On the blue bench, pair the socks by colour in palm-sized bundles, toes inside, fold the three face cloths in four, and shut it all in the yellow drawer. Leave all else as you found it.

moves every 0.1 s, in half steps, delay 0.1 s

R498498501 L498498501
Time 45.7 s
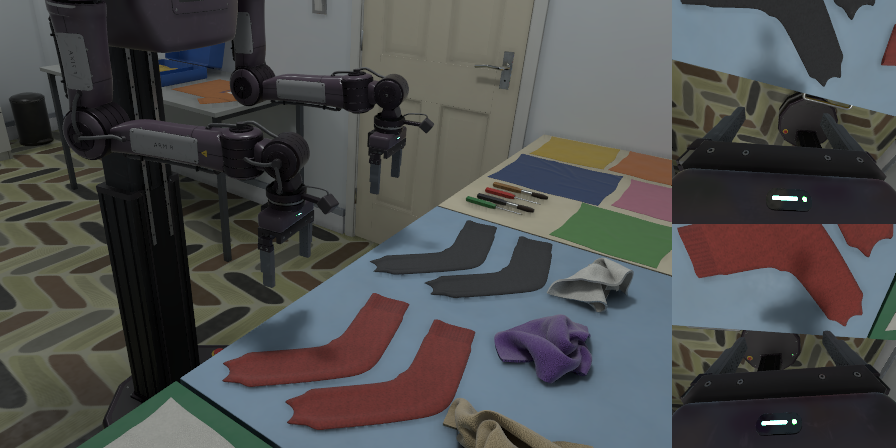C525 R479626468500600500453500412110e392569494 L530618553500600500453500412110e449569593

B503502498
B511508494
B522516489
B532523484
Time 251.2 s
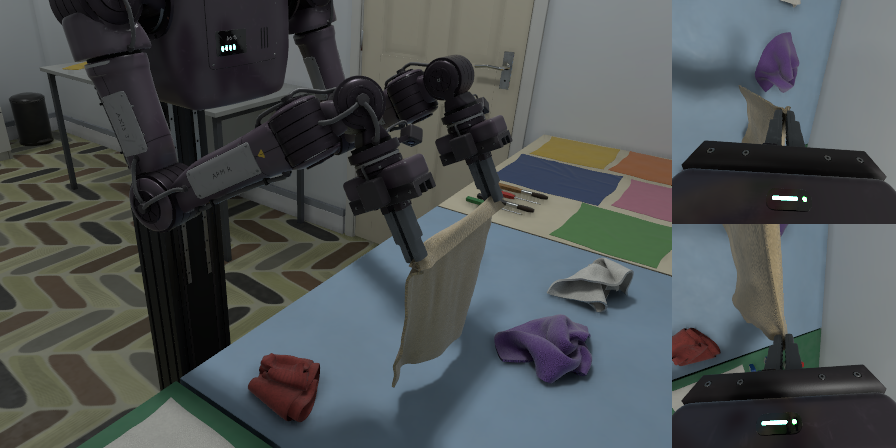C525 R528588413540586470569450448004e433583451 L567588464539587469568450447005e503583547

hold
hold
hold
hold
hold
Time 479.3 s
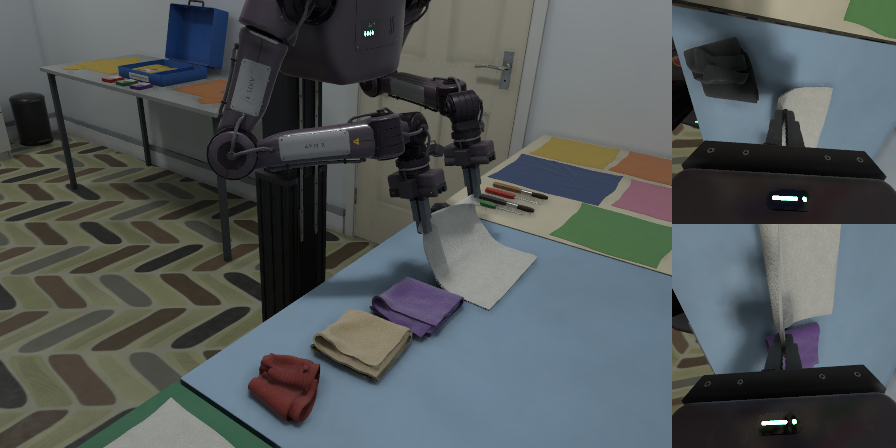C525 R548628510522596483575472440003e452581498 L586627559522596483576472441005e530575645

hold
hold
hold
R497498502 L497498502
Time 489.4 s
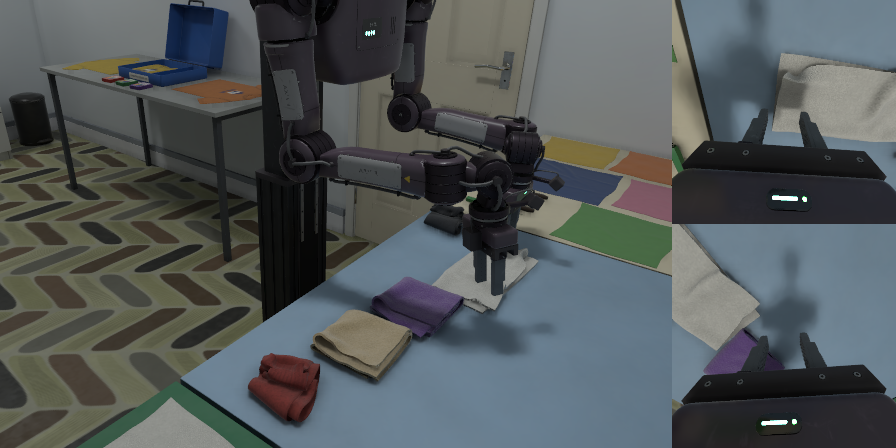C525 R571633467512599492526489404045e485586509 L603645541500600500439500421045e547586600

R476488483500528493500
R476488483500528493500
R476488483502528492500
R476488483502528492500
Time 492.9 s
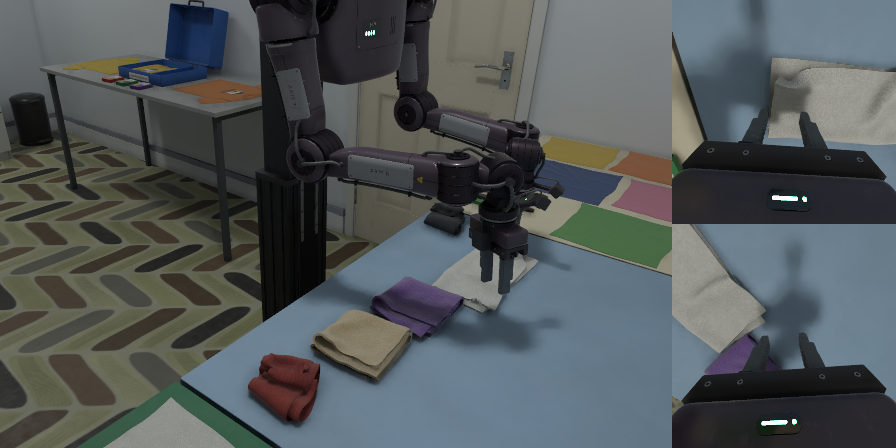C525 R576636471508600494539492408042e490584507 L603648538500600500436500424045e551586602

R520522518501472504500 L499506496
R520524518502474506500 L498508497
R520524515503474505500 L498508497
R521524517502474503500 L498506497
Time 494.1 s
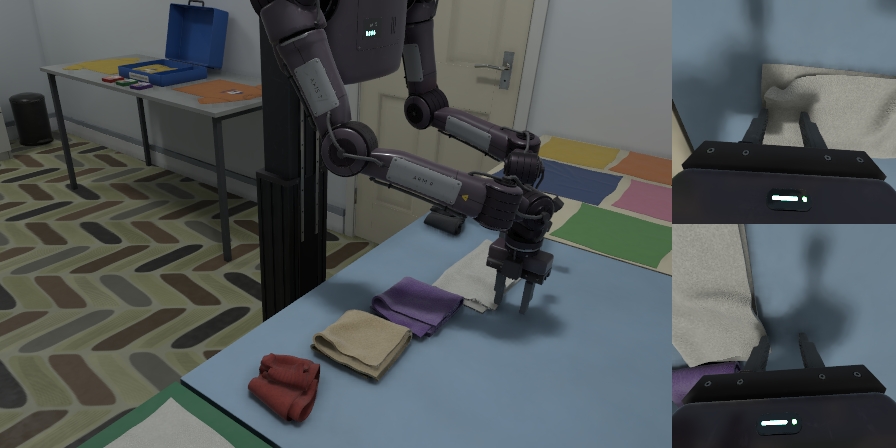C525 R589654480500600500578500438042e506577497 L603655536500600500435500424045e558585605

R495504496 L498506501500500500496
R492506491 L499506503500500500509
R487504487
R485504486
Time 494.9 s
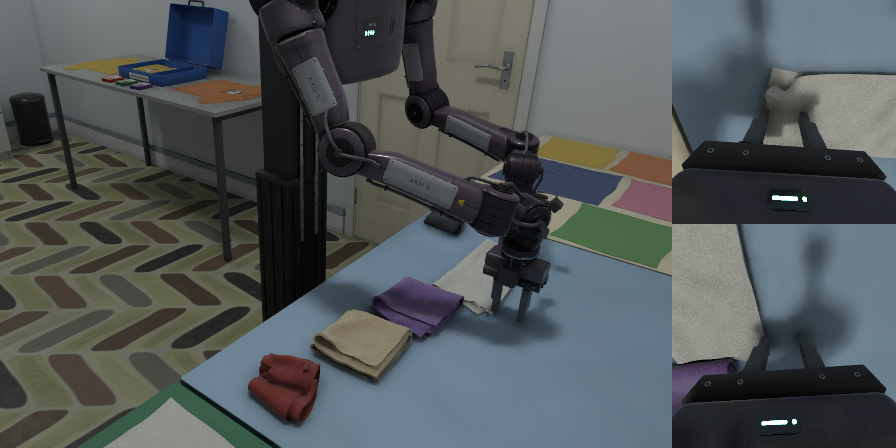C525 R587656477500600500578500438042e505577496 L603655536500600499435500424044e559585606

hold
hold
hold
R494486499 L497506502501500502492
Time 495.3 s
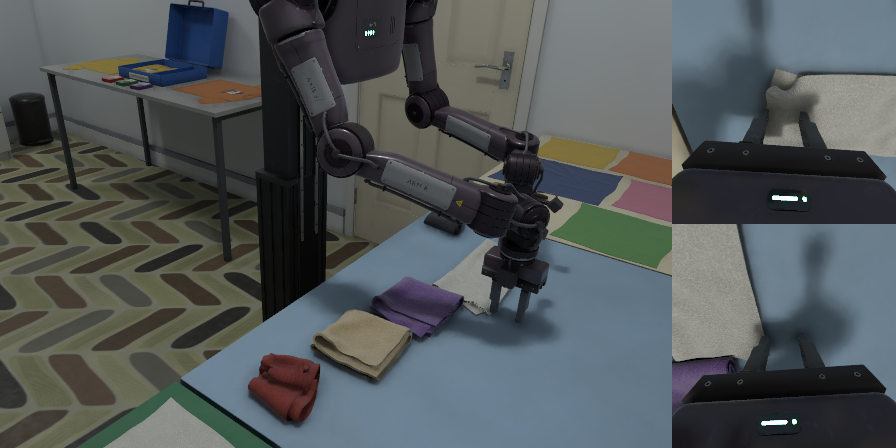C525 R586656477500600500578500438042e504577495 L603655536500600499435500424044e559585606

R493466497498502501500 L496506501501500502490
R487446492498512497500
R476436483495522493500 L494506499500500500490
R465442478494528492500
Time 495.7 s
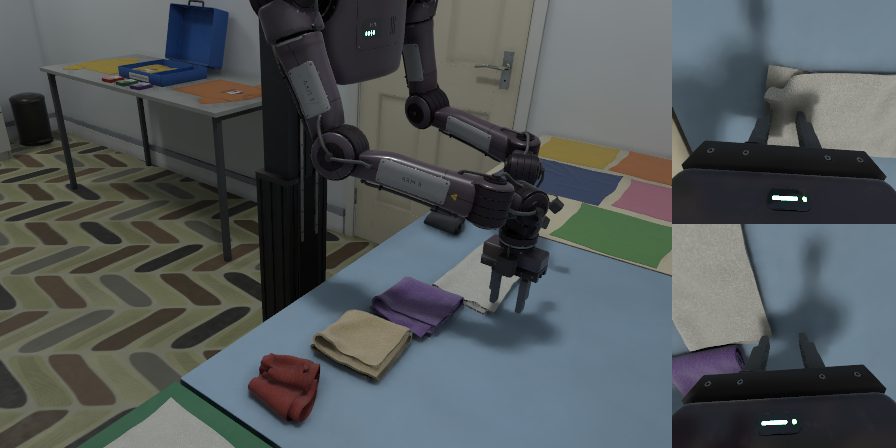C525 R584647475502600499574498433042e501579498 L603655535500600500435500424030e559585605

R461450476494530492500 L494506502500500500490
R459458472495532493500 L493506500500500500490
R459464472497532492500 L496506501502500499494
R460468474499532491500 L494506499
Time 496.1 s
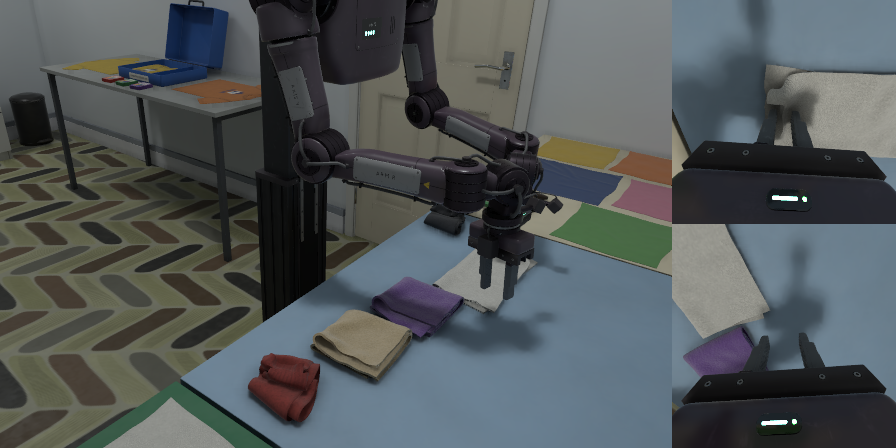C525 R576637469507600494556491418042e492583504 L602655535500600499435500424016e559585605

R460470474497532492500 L496506501501500502494
R462474473496530491500 L496506501
R462478473498530489500 L496506501500500500497
R464480476500532490500
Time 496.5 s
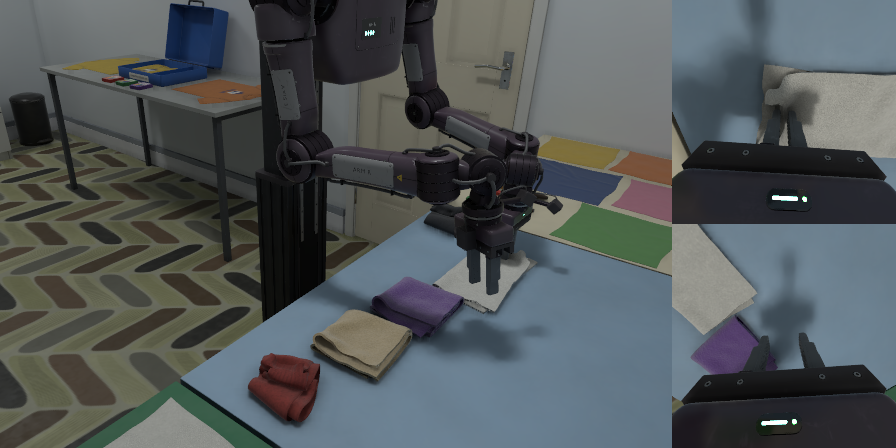C525 R567631463513599490534486407042e485586509 L602655535500600500435500424006e559585605

R468482478500530490500 L493506500
R472486480499530491500
R473490482500530493500 L493506500
R477494484503530493500 L494506499500500500490
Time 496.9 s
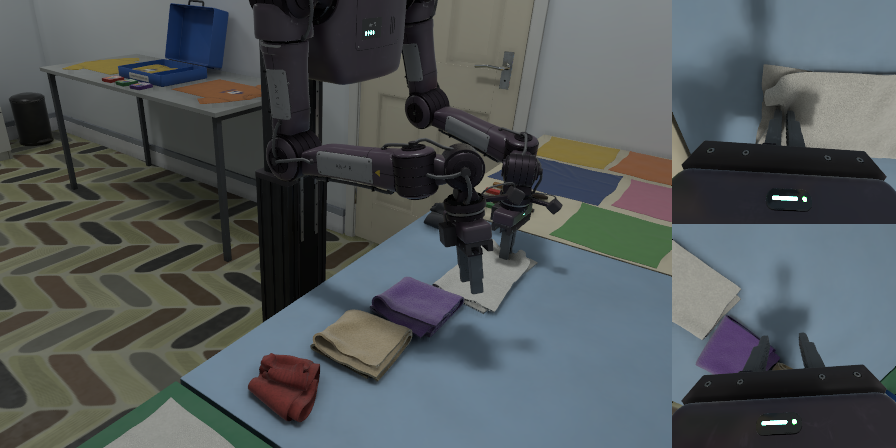C525 R560627458518598486509485402042e479586513 L602655534501600500435500424006e559585605

R483498485504528492500 L494506499
R492498491501518494500
hold
hold
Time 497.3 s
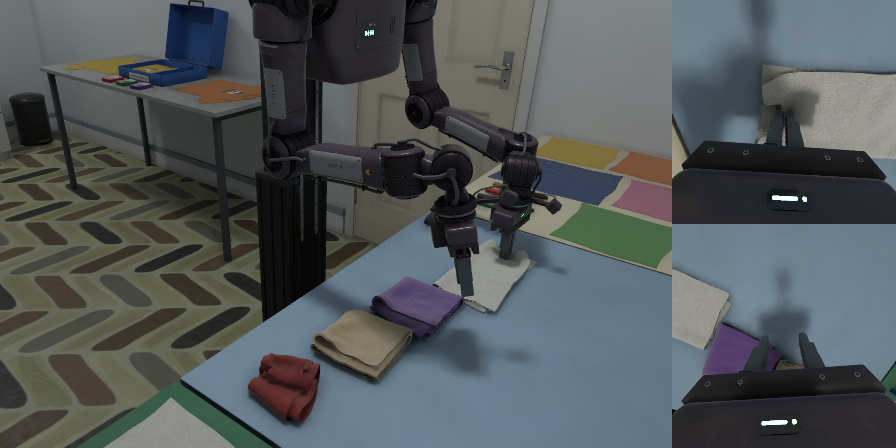C525 R558627455519597485492486401042e477587515 L602655534501600500435501424004e559585605

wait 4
R500500500
hold
hold
hold
L496498501499500503510
L497492502499500503520
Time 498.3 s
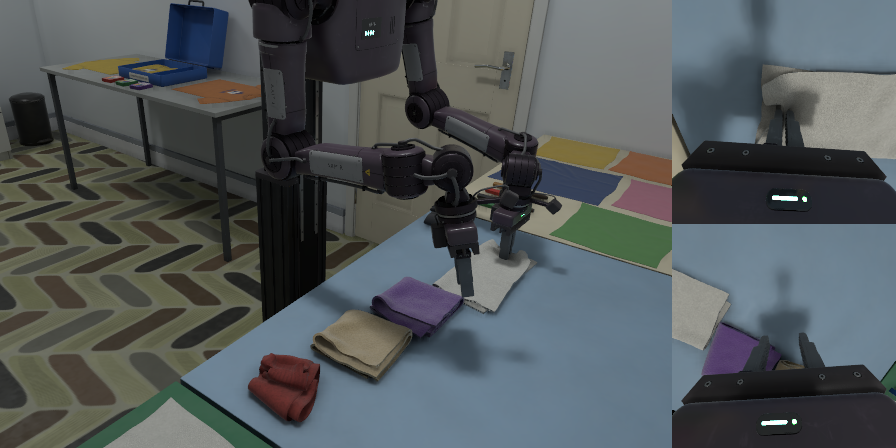C525 R558627455519597485492486401042e476587514 L602655534501600500435501424004e559585605

L500494507
L506496513500500500538
L509496516
L510496515500500500531
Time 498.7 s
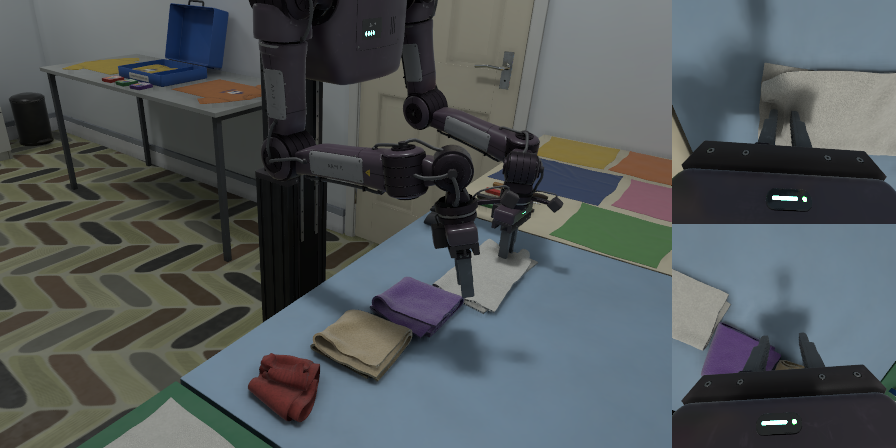C525 R558627455519597485492486401042e476587515 L602654535500600500435500424025e557585605

L510496510495500503500
L507496510492500506500
L503498508
L499498503498500501500
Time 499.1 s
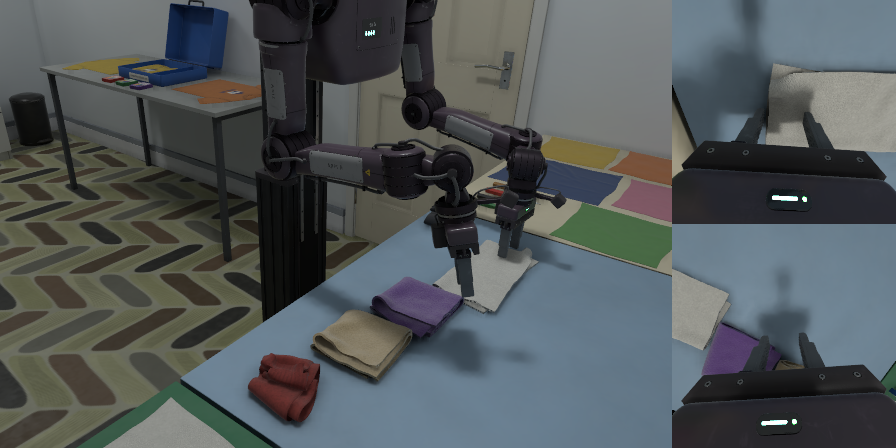C525 R558627455519597485492486401042e476587515 L604654538497600497435496424056e556585605

hold
hold
L501510502498500501500
L501520502
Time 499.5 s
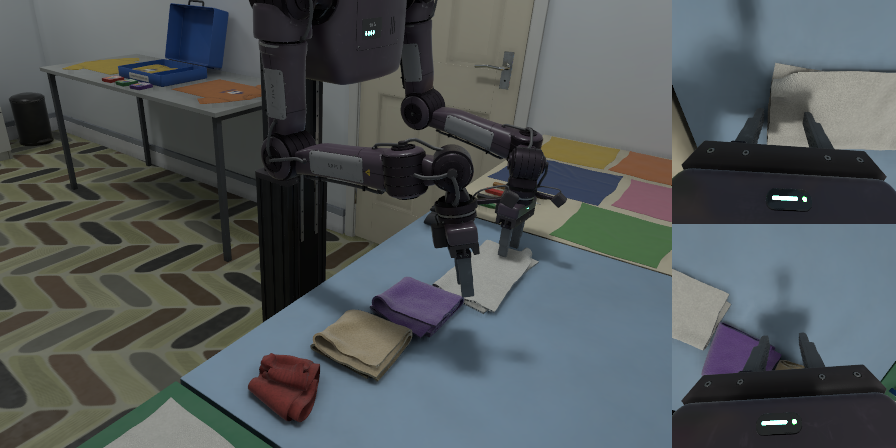C525 R558627455519597485492486401042e476587515 L604653538497600496435495424056e556586605

L499514503
L499504503500500500494
L498504501
L496504501500500500489
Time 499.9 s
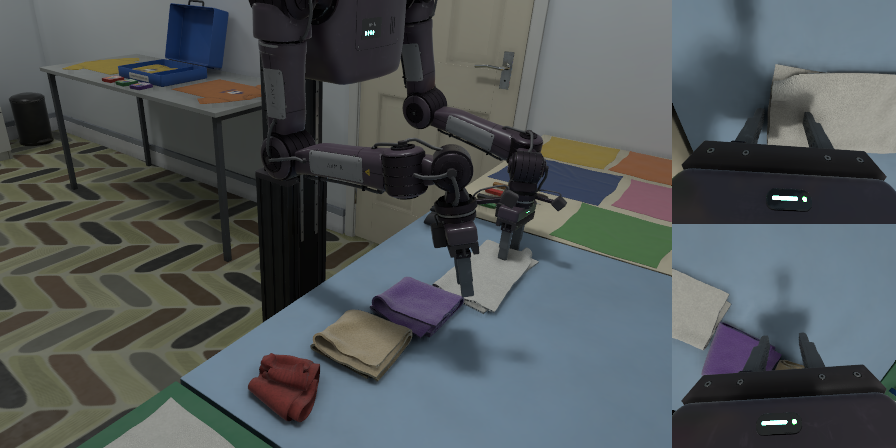C525 R558627455519597485492486401042e476587515 L605656538496600495435493424056e558585606

L494504499
L494504499500500500492
L492504498
L493504500499500503495
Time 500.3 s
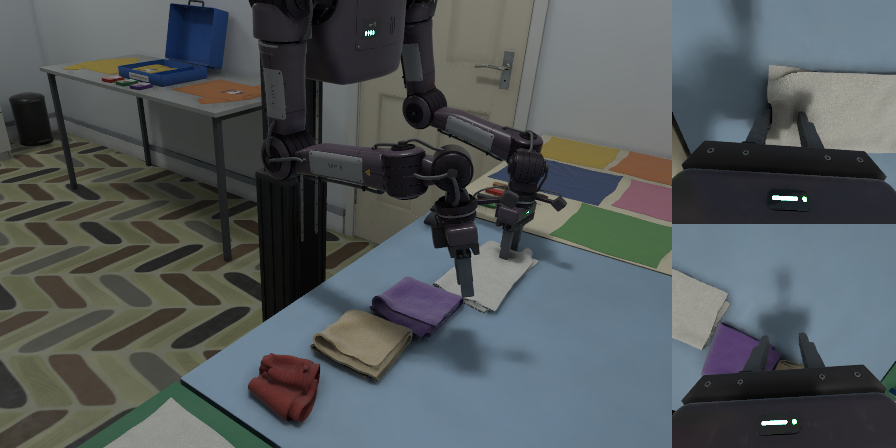C525 R558627455519597485492486401042e476587515 L604656537495600494435492424037e557585605

L492504498
L493504497498500501493
R498498501 L492504498498500501500
L493504500498500501493
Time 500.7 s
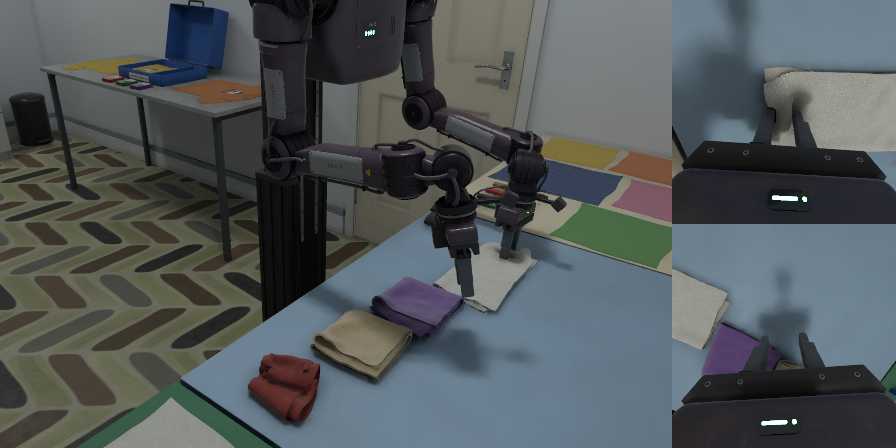C525 R558627455519597485492486401042e476587515 L603656536494600492435490424026e557585605

L491504497498502504500
L489504495496500505490
L491504494497500502490
L489504495498500501493
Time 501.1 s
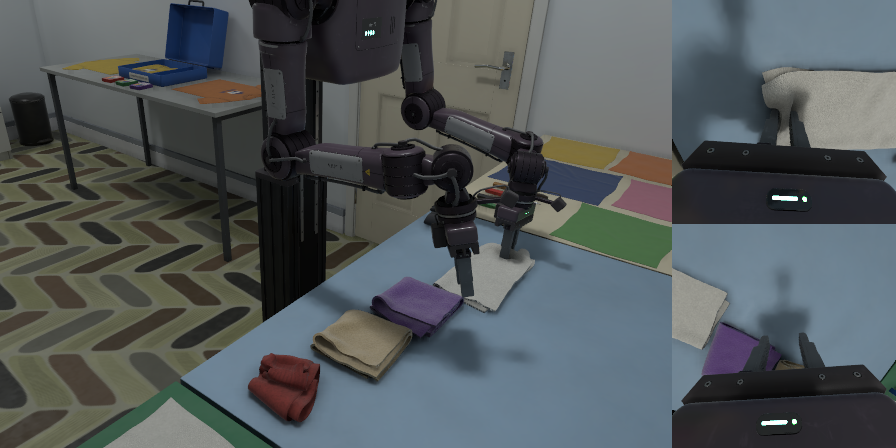C525 R558627455519597485492486401042e477587515 L603656535492599490436487425014e556585604

L489502495499500503493
L491504497501500502500
hold
hold
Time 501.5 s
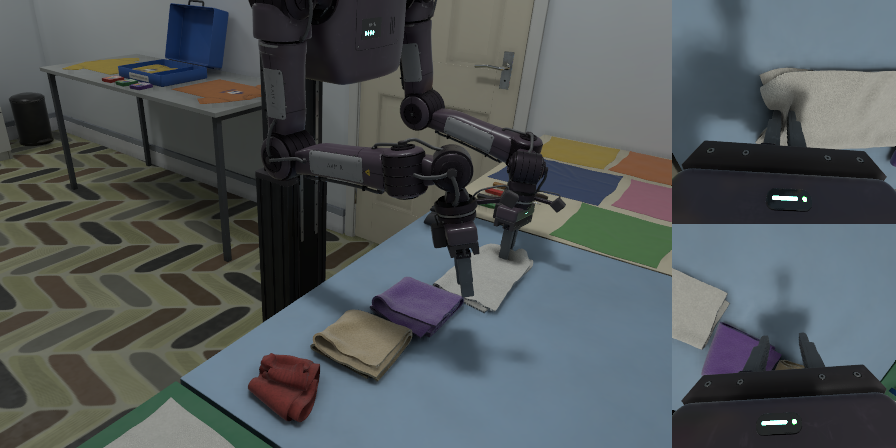C525 R558627455519597485492486401042e477587515 L601655534491599489436486425008e556586603

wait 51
L496504501
Le485504496
Le467506491
Le466504492
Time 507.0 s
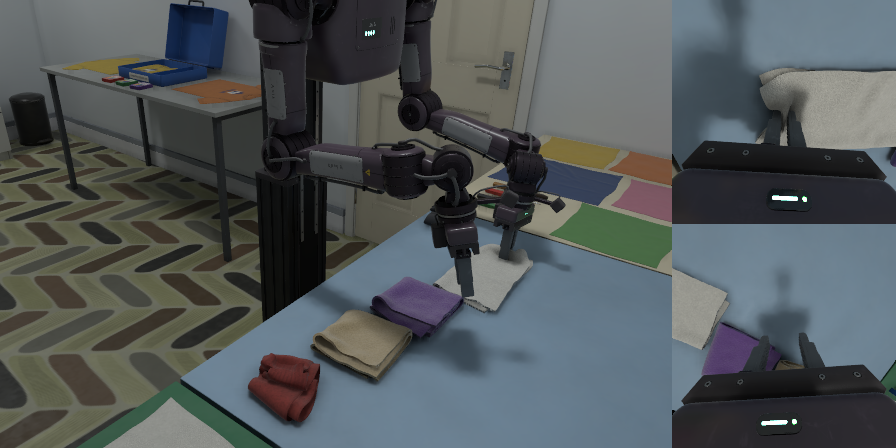C525 R558627455519597485492486401042e477587515 L601655534491599490436486425008e554586602

Le469502494
Le471502496
L496502501e474502498
L494490499499500498500
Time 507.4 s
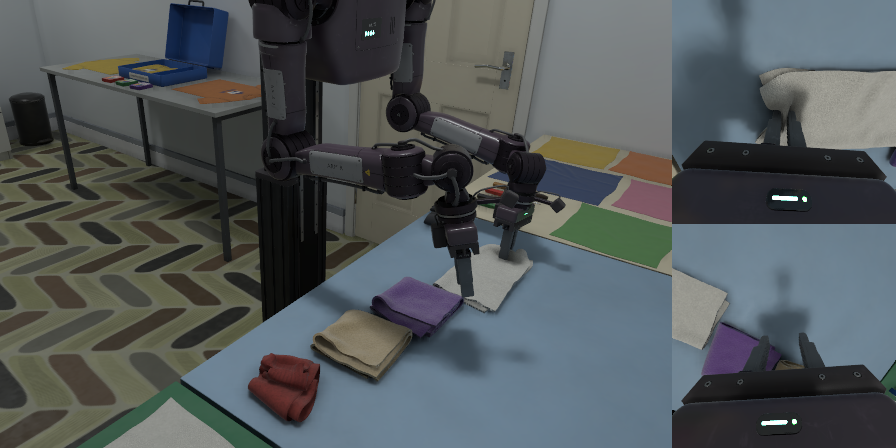C525 R558627455519597485492486401042e477587515 L601655534491599489436486425008e546587600

L491476494
L487466487497498499500
L483462482497498499500
L480462478497498499500
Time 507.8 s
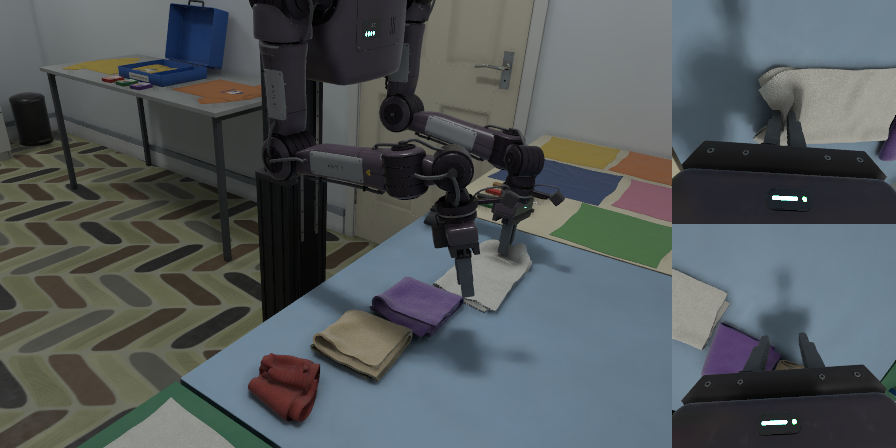C525 R558627455519597485492486401042e477587515 L599650531492599488436485424008e542587599

L476462473497498499500
L475462471498498497500
L472462470496496498500
L471464469496496498500
